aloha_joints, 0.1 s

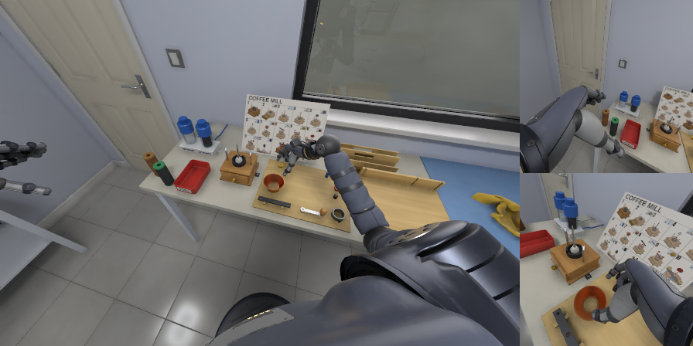R joints 9 32 7 108 45 -75 24, 536 -316 154, 8 42 -91, 98 -18 1, 47, tips 15 4 125, 15 89 126, 6 43 74, -10 40 66, -21 39 59. L joints 21 54 9 115 79 -62 39, 542 296 401, 28 -70 -65, -95 -12 -28, 96, tips 15 12 123, 21 -106 124, 4 -106 125, -13 -107 122, -28 -104 102. Torso joints 784. Base. Head -24 49. Camera 121 -32 673, 60 -27 -75, -41 -91 0
[0.359, 0.951, 0.150, 2.000, 1.377, -1.078, 0.675, 1.00, 0.015, 0.012, 0.123, 0.021, -0.106, 0.124, 0.004, -0.106, 0.125, -0.013, -0.107, 0.122, -0.028, -0.104, 0.102, 0.159, 0.560, 0.119, 1.888, 0.786, -1.311, 0.427, 0.49, 0.015, 0.004, 0.125, 0.015, 0.089, 0.126, 0.006, 0.043, 0.074, -0.010, 0.040, 0.066, -0.021, 0.039, 0.059, 0.784, 0.000, 0.000, 0.000, -0.418, 0.853]

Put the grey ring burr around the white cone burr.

[0.359, 0.951, 0.150, 2.001, 1.376, -1.078, 0.676, 1.00, 0.015, 0.012, 0.123, 0.021, -0.106, 0.124, 0.004, -0.106, 0.125, -0.013, -0.107, 0.122, -0.028, -0.104, 0.102, -0.006, 0.607, 0.249, 1.935, 0.898, -1.271, 0.340, 0.49, 0.015, 0.004, 0.125, 0.015, 0.089, 0.126, 0.006, 0.043, 0.073, -0.010, 0.040, 0.065, -0.021, 0.039, 0.059, 0.784, 0.000, 0.000, 0.000, -0.417, 0.853]
